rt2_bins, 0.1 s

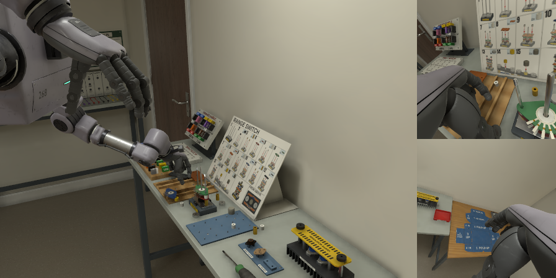R 325 -310 599, 0 0 -100, 100 0 0, 96, tips 15 -12 123, 26 105 124, 5 106 125, -16 106 122, -40 102 103. L 278 503 95, 22 -5 -97, -18 -98 1, 27, tips 15 -17 124, 23 -74 126, 5 -44 74, -11 -40 66, -27 -38 59. Base. Camera 554 -887 752, -12 94 -33, 99 11 -4

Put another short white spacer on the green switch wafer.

0 128 128 128 128 128 128 0 128 128 128 128 128 128 128 128 128 128 128 128 128 128 128 128 135 127 130 131 114 208 128 126 128 128 128 128 128 128 128 128 128 128 128 128 128 128 128 128
